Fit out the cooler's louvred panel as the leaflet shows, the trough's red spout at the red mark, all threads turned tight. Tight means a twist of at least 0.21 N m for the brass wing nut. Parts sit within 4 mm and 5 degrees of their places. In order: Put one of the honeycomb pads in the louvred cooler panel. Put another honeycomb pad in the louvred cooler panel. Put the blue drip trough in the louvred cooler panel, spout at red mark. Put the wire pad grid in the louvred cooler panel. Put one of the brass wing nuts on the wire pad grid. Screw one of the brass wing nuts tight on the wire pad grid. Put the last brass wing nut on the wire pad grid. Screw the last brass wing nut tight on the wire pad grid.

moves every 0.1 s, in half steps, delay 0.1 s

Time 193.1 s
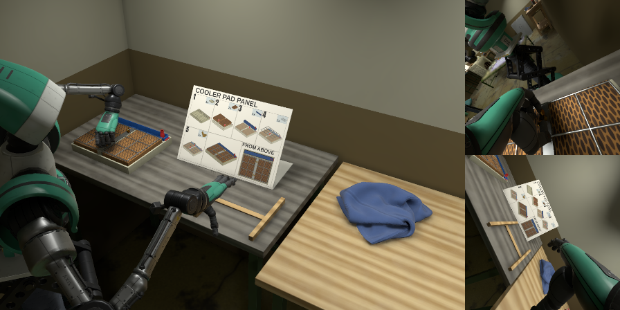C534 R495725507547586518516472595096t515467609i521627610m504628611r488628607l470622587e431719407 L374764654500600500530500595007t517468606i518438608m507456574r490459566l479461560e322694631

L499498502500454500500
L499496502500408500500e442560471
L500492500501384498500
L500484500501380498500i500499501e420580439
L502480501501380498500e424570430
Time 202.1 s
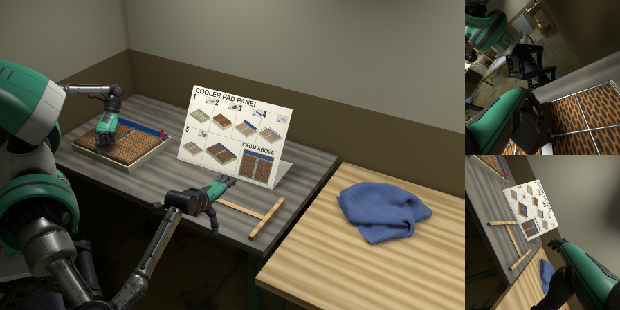C534 R495725507547586518516472594096t515467609i521627610m504628611r488628607l470622587e431719407 L374765654500600500518500598007t517469606i518438607m507456574r490459566l479461560e320697630

L502492501501384498500e426584452
L500486500501380498500i500499500e425582439
L499480502500380500500e427572429
L500480500500378500500e429562421
L500488500500378500500e434550417
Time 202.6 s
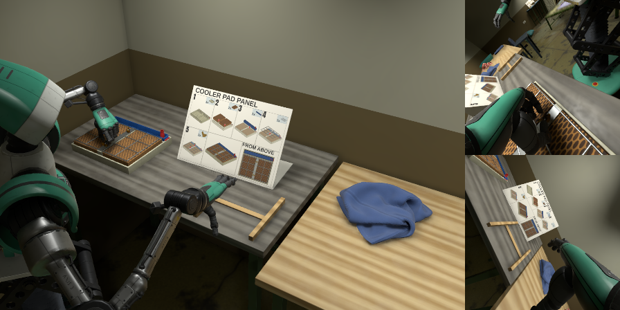C534 R495725507547586518516472595096t515467609i521627610m504628611r488628607l470622587e431719407 L374761655500600500428499569007t517469606i518438607m507456574r490459566l479461560e304714618

L500496500501378498500
L500500500501378498500
L498500499500380500500
L499500497500382500500e483540433
L501500498503384499500
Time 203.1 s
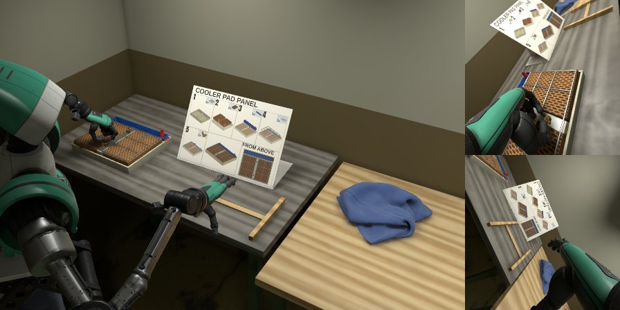C534 R495725507547586518516472595096t515467609i521627610m504628611r488628607l470622587e431719407 L373760655499600499407499464007t517469606i518438607m507456574r490459566l479461560e289724596

L503500499502382501500e516542476
L501500498502380501500
L501504498502378501500
L501510498501380503500
L502516501501418503500
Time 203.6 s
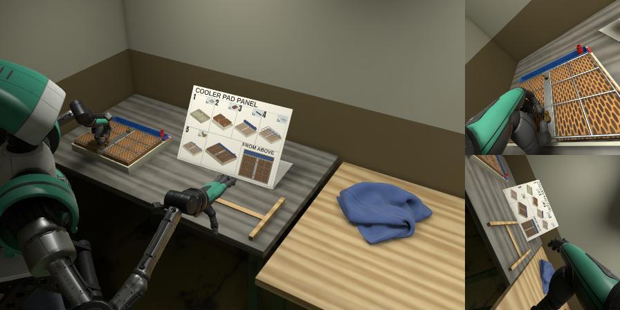C534 R495725507547586518516472595096t515467609i521627610m504628611r488628607l470622587e431719407 L373761655501600500489500401007t517469606i518438607m507456574r490459566l479461560e295735592

L502524501e516502519
L500522500500526504500e478486490
L500510500499572502500e453476467
L501502498499594502500e447470460
L501500498500598500500i500500501
